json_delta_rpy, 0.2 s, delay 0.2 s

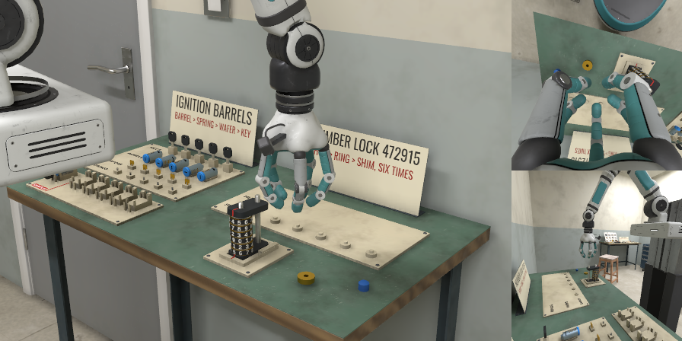R 483 -89 142, 0 0 -100, 52 86 0, 38, tips 0 -27 147, 26 -8 147, 16 22 146, -16 22 146, -26 -8 146. Base. Camera -225 -894 593, 58 74 -35, 78 -62 -1

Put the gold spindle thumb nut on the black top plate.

{"arm": {"position": {"x": 0.5, "y": -12.7, "z": -20.3}, "rotation": {"roll": 0.0, "pitch": -0.1, "yaw": 16.9}, "grip": 0.25}}
